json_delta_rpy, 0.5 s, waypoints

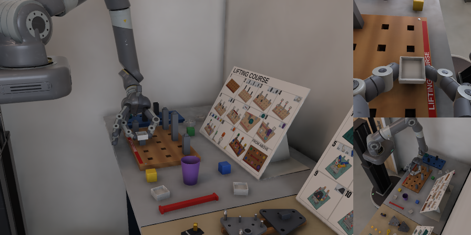R 383 104 856, -5 -79 -62, -100 5 2, 31, tips 0 -29 175, 30 94 176, 0 26 177, -30 95 176. Base. Camera 165 -952 1282, 30 90 -32, 95 -32 -1

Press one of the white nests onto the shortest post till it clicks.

{"arm": {"position": {"x": 0.0, "y": 0.2, "z": -9.3}, "rotation": {"roll": 0.4, "pitch": 0.2, "yaw": 0.1}, "grip": 0.11, "thumb": {"thumb_x": 0.0, "thumb_y": 21.0, "thumb_z": -7.1}, "middle": {"middle_x": 0.0, "middle_y": -32.0, "middle_z": -13.0}, "ring": {"ring_x": 0.0, "ring_y": -0.3, "ring_z": 0.1}}, "base": {"forward": -0.2, "left": 0.0, "turn_left": 0.0}}
